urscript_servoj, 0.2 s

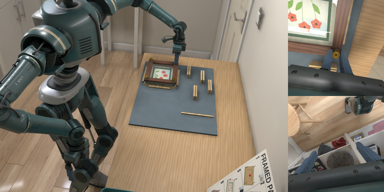R joints 72 86 -123 129 -130 54 -123, 222 -352 16, 0 -1 -100, 1 100 -1, 110. L joints 59 80 -84 86 -94 66 -167, 389 518 68, 1 0 -100, -11 99 0, 20. Torso joints 460. Base. Camera 702 -1020 1003, -25 75 -61, 94 34 4
servoj([1.2489, 1.5053, -2.1539, 2.2516, -2.2664, 0.9364, -2.1405]) # right
rq_move(0) # right
servoj([1.0384, 1.3956, -1.4631, 1.5043, -1.6379, 1.1433, -2.9141]) # left
rq_move(208) # left
set_torso([0.460])
set_base([0.000, 0.000, 0.0000])

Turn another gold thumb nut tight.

servoj([1.2491, 1.5047, -2.1536, 2.2518, -2.2660, 0.9373, -2.1400]) # right
servoj([1.0365, 1.3937, -1.4638, 1.5012, -1.6373, 1.1408, -2.9294]) # left
rq_move(233) # left
